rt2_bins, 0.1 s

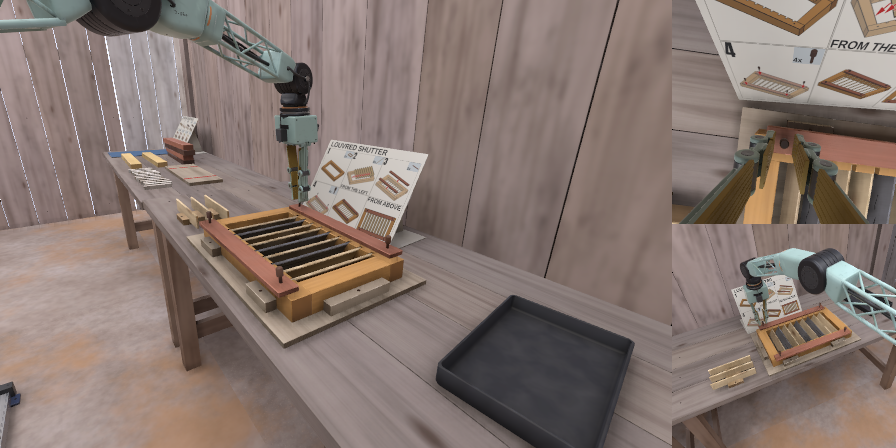R 1087 334 105, 5 0 -100, 0 -100 0, 28. Camera 526 -575 388, 58 74 -34, 79 -61 3

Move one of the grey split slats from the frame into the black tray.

0 128 128 131 128 128 128 215
